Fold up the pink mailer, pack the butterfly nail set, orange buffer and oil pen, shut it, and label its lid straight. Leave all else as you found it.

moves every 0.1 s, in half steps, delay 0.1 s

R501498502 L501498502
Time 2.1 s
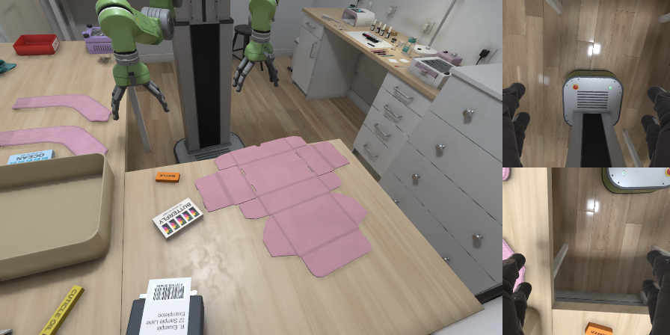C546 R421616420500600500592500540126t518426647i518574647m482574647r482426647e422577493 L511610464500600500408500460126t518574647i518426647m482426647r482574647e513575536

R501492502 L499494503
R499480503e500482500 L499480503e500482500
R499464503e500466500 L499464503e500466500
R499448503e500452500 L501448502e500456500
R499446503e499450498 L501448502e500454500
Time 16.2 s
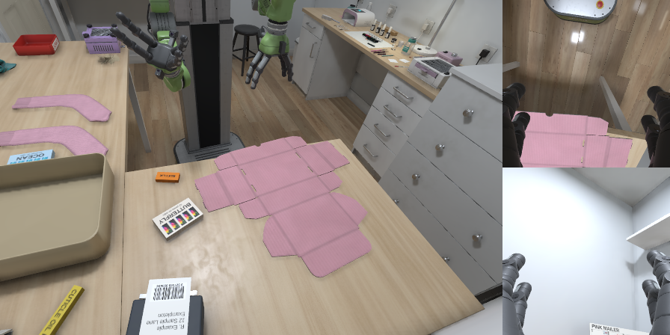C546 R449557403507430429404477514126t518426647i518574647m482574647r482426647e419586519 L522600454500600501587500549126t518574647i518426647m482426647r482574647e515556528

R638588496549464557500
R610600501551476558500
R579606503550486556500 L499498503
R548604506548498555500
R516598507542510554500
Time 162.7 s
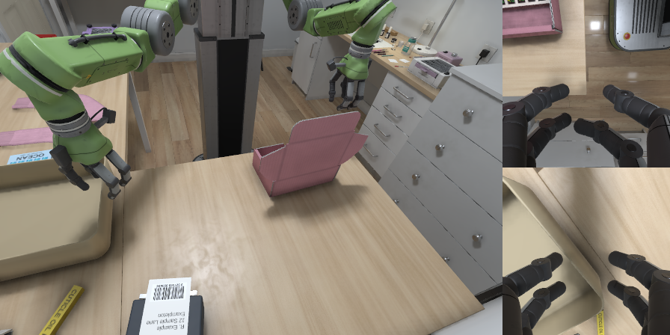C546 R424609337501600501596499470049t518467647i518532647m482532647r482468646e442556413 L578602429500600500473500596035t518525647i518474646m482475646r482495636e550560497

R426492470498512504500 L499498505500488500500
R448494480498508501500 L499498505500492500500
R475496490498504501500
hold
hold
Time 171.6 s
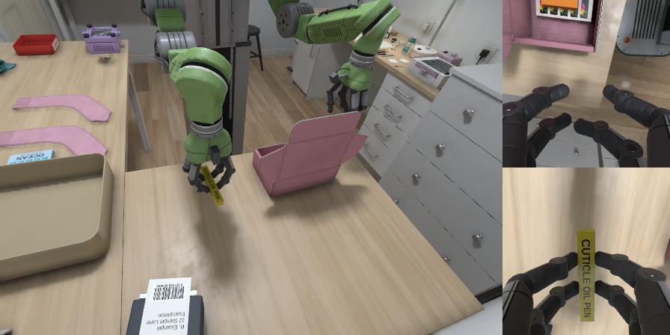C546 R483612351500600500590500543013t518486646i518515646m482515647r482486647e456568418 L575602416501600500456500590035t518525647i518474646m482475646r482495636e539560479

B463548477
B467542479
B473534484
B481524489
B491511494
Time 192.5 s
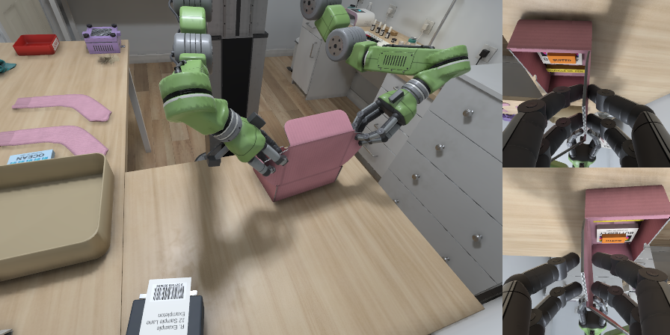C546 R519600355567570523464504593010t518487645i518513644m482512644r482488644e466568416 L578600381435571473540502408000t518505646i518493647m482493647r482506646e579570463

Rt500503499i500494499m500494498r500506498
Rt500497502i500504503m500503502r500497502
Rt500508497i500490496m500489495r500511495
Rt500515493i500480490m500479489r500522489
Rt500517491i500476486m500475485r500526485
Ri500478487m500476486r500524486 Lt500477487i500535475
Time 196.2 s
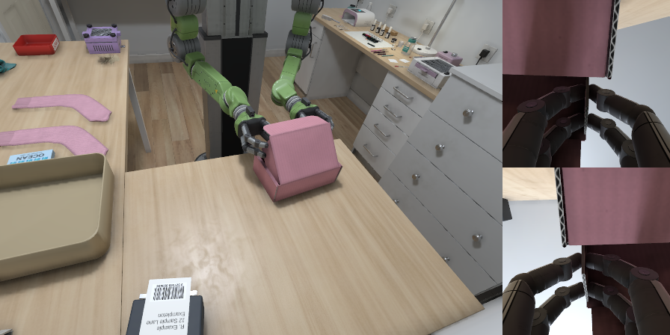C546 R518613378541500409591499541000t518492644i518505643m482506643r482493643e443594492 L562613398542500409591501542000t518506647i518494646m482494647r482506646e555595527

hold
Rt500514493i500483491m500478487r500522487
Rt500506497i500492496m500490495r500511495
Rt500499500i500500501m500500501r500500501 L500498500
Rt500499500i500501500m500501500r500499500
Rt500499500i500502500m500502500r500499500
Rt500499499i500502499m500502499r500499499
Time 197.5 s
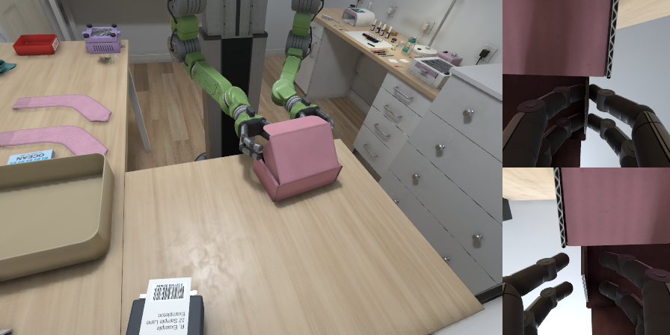C546 R518613378540500408592499540037t518472646i518525646m482525646r482473646e443594492 L562613398542500409591501542000t518506647i518494646m482493647r482506646e555595527

Rr500496500
Rt500499500m500502500r500498500
hold
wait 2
R497500511
R490500525
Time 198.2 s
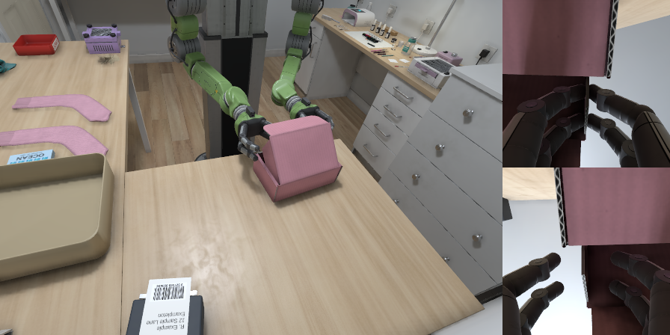C546 R518613378540500408592499540053t518465646i518535647m482535647r482465646e443594492 L562613398542500409591501542000t518506647i518494646m482493647r482506646e555595527

R482500539
R477498547
R472498538508502505500
R462496523519506512500
R458496512527508517500
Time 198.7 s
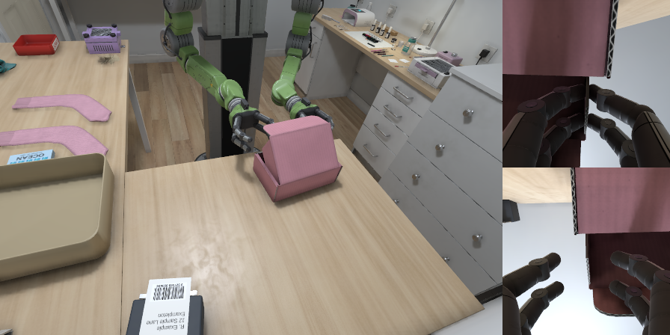C546 R512613387539504408592499539053t518465646i518535647m482535647r482465646e436591497 L562613398542500409591501542000t518506647i518494646m482493647r482506646e555595527

R460494503529510517500 Lt500475485i500532478r500472482
R463496497529510517500
R466498495530510519500
R461498493537510522500
R453496489545510529500
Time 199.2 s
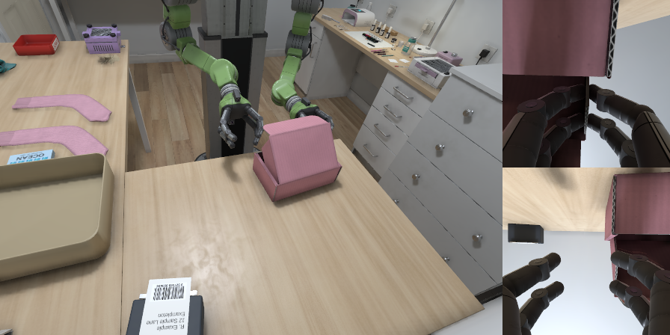C546 R501613387528533410595505532053t518465646i518535647m482535647r482465646e435588503 L562613398542500409591501542000t518506647i518494646m482493647r482506646e555595527

R458486485549502534500
R479472485546484537500
R499458482543466537500
R511450479539456537500e577520381 Le500498500
R517448478536454536500e570508361
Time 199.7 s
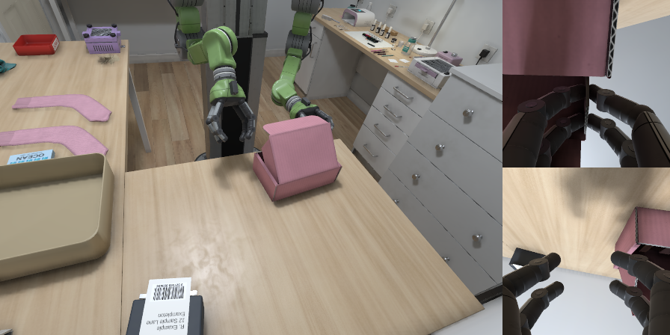C546 R495608384521571433586519547053t518465646i518535647m482535647r482465646e449592493 L562613398542500409591501542000t518506647i518494646m482493647r482506646e555595527

R519448477536454536500e568494351
R519448477535454535500e563470354 Le499498498
R517448478533454536500e556444368 Le501502502
R522452482530452533500e546422399 Le500504500
R536460494521448531500e537416438 Le498502501
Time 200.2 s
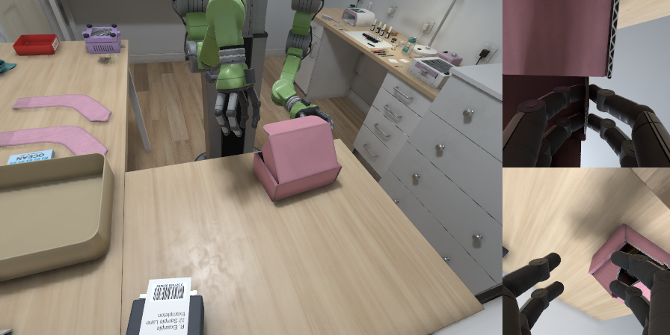C546 R499595380516592466552522583054t518465646i518535647m482535647r482465646e465588459 L562613398542500409591501542000t518506647i518494646m482493647r482506646e555594527

R553474510512442528500e531430470 Le499502498
R570488527502438522500e531460493
R580500536497436518500e527480507 Le499500498
R587504539495436515500e527488509
R584508538495438515500e526484508 Le500500500
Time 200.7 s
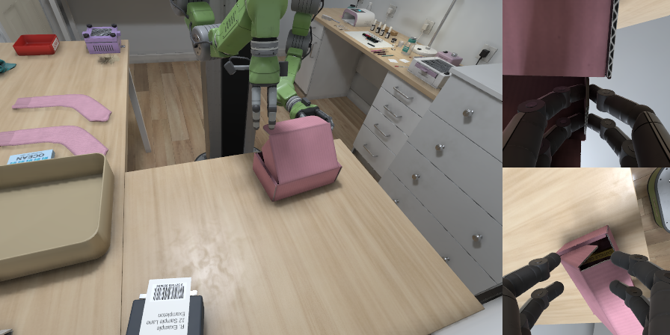C546 R515592384509597478498522597054t518465646i518535647m482535647r482465646e473573451 L562613398542500409591501542000t518506647i518494646m482493647r482506646e555594527

R581510533500442512500e531480500
R570516527510454513500e533470489 Le499498498
R556522515520474514500e538456474 Le500500500
R540528508527490514500e537450468 Le500504500
R528524504525498510500e531452467 Le500504500
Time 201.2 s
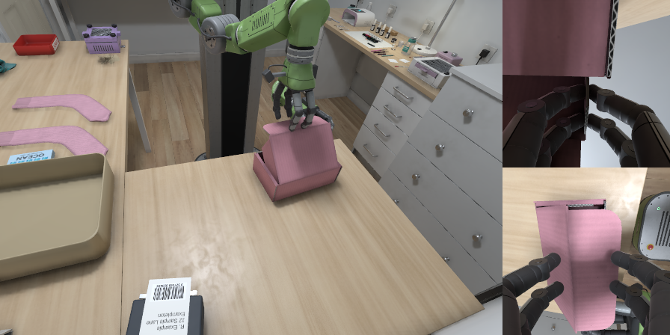C546 R533597391504599490459511590054t518465646i518535647m482535647r482465646e482566450 L562613398542500409591501542000t518506647i518494646m482493647r482506646e555594527

R518518503520500506500e526464473
R508508502e512480486 Le500498500
R501502502503500501500
hold
hold
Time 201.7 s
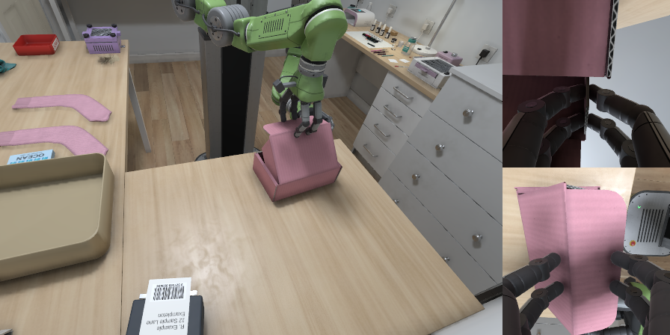C546 R537600391499600501458498591054t518465646i518535647m482535647r482465646e487558444 L562613398542500409591501542000t518506647i518494646m482493647r482506646e555594527

R498502504500502500500 Lt500484492i500521489m500520490r500482491
R497504507500504500500 Lt500497499i500504499m500504499r500497499
Lt500501500i500499500m500499500r500501500
R498500504 Lt500501500r500501500
Lt500501499i500498499m500499499r500502499
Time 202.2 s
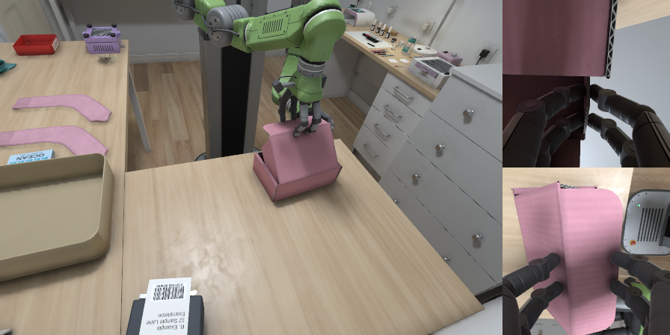C546 R536600392499600501460498591054t518465646i518535647m482535647r482465646e486559445 L562613398542500409591501542000t518509648i518492647m482491648r482508647e555594527

L497500502t500502499i500498499m500498499r500502499
L492500514t500507499i500493500m500493499r500508500
L485498530500502500500t500512499i500490500m500490499r500511500
L479498546t500509500m500492500r500508501
L481496554504500502500t500504500
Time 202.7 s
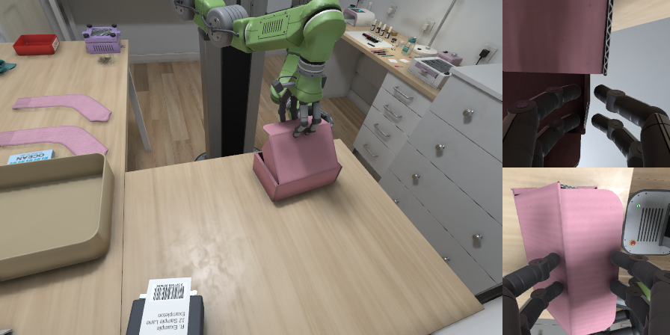C546 R536600392499600501460498591054t518465646i518535647m482535647r482465646e486559445 L560613402542501409591501542017t518518646i518485646m482484646r482516646e556593529

L506494548520500509500
L535488538538500517500t500499500i500499501r500501500
Rt500500501 L549484526547500520500
L554482519550502521500
L552486508550504524500
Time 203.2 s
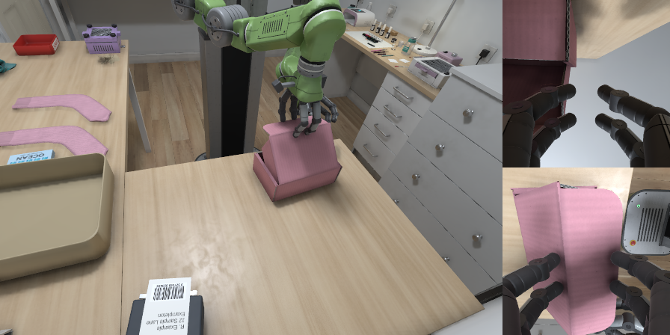C546 R536600392499600501460498591054t518465647i518535647m482535647r482465646e486559445 L566612412540529413591501542022t518519646i518481647m482481646r482519647e558589541

L547488493547506528500
L541492480546508530500
L539496456546512537500
Rt500501499r500501500 L536498432547516546500
L535498415547518551500
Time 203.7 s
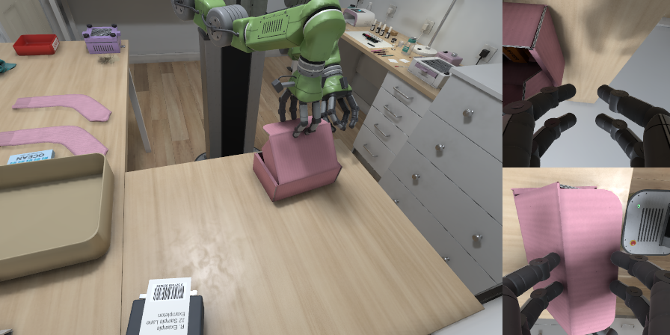C546 R536600392499600501460498591054t518465647i518535647m482535647r482465647e486559445 L578611406521570432592509538022t518519646i518481647m482481646r482519647e548592525

L538498412547518551500
L536500413547518551500
L531502413546518549500
L499512409540514543500
L457528407532510534500
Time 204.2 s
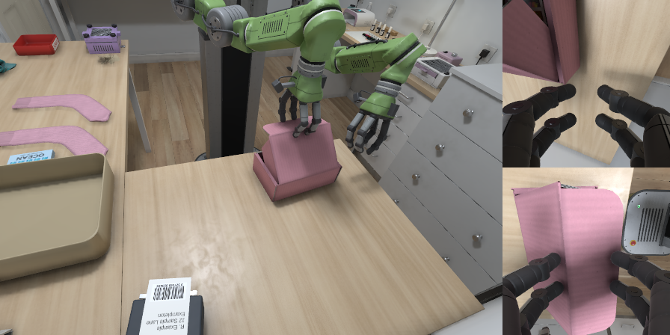C546 R536600392499600501460498591053t518465646i518535647m482535647r482465647e486559445 L586612384476591465588535533022t518519646i518481647m482481646r482519647e567582476

L415540411523506523500
L394544422514502512500
L391544435509500504500
Rt501500501 L401542445505500501500
L424540467
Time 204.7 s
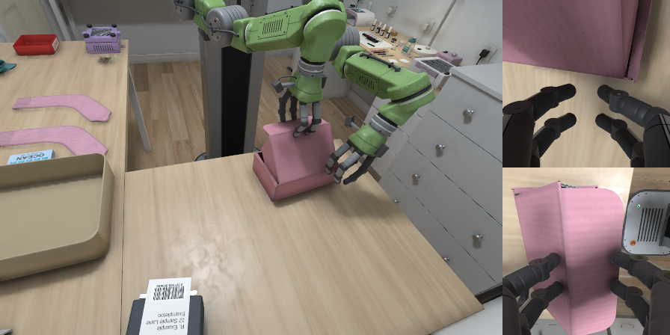C546 R536600392499600501460498591053t518465646i518535647m482535647r482465647e486559445 L565622364461590482583543536022t518519646i518481647m482481646r482519647e569566451

L449538493500500500500
Rr500501501 L471530510
Rt499500500r500500501
Rr500499500
Rt499500499r500500499
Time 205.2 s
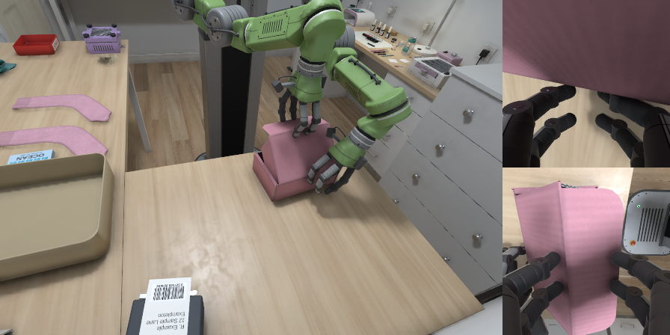C546 R536600392499600501460498591054t519465647i518535647m482535647r482465647e486559445 L556628362461590483583543537022t518519646i518481647m482481646r482519647e564565448

hold
hold
R497504502491500496500 L496498505
R496510505481500493500 L494498506
R494518506475500490500 L495498508
R498524504473500486500
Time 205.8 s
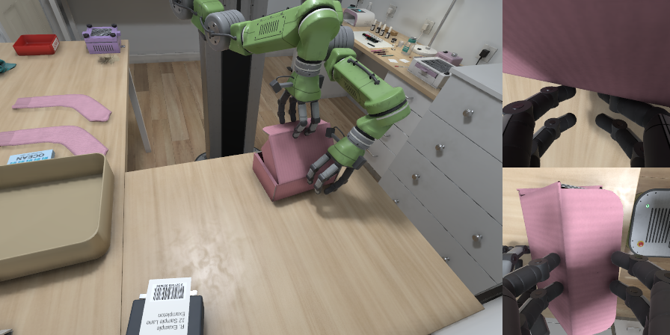C546 R536602392503600493460507591054t518465646i518535647m482535647r482465646e484563448 L555628362461590483583543536022t518519646i518481647m482481646r482519647e564565448

R501536497471500487500
R504546488474500488500r500500501
R507546484481500493500t501500501 L499500503
R506538482488500496500
R504524488t500501501r500501500
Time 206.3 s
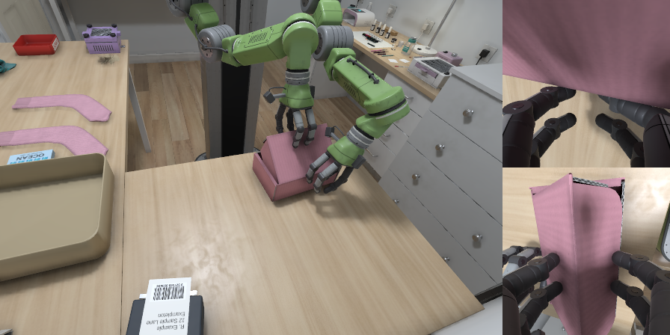C546 R537611389512596474462529588056t519464647i518536647m482536647r482464647e478575456 L555628362461590483583543536022t518519646i518481647m482481646r482519647e563566449

Rt500501500
hold
Ri500499500r500501500
R499504503
R500512500t500501500i500498500m500498500
R500522500497498499500r500502500
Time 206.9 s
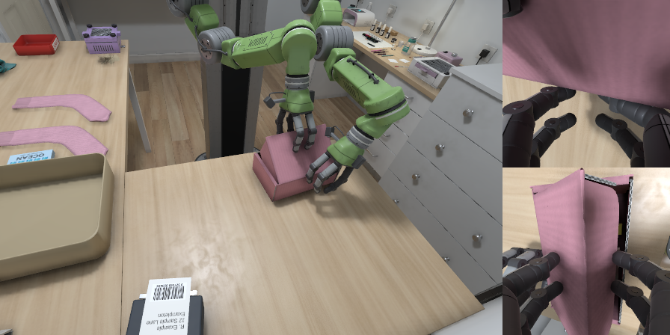C546 R538613388512595472462531587055t519465647i518536647m482536647r482465647e477577456 L555628362461591483583543536022t518519646i518481647m482481646r482519647e563566449

R498526504493498497500
R496526509493500497500
R495518508t499502500
R498512504t499502499
Ri500497499m500496499 Lt501500501
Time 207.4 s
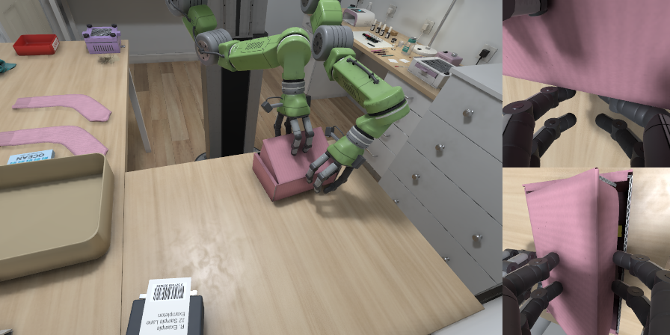C546 R537617389514594468462535586056t518464647i518536647m482536647r482464647e475580459 L555628363461591483583543536022t518519646i518481647m482481646r482519647e563566449

Rr500502499
Ri500496499
R496506509507500503500t500502500i500497500m500497500r500503500
R493506516513500506500t500505499i500493499m500493499r500508499
R493506516520500509500t500507499i500491499m500491499r500511499 Lt500500499
R495506510526500512500i500492499
